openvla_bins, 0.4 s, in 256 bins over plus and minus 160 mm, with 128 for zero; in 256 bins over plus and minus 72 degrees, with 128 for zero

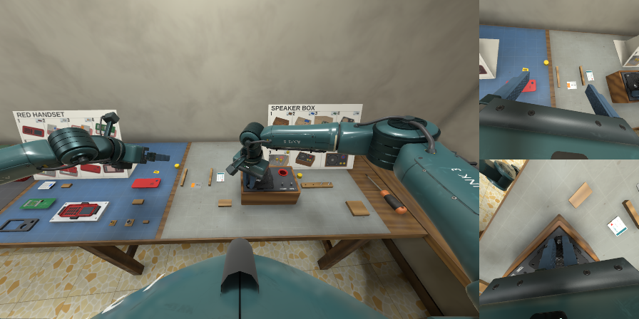R 34 88 587, -1 74 67, -86 -36 37, 14. L -297 -14 530, 19 6 98, 97 15 -20, 110. Base. Head 0 43. Camera 569, 0 -73 -68

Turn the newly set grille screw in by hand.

128 128 128 128 128 128 1 128 128 128 128 128 128 255 128 128 128 128 128
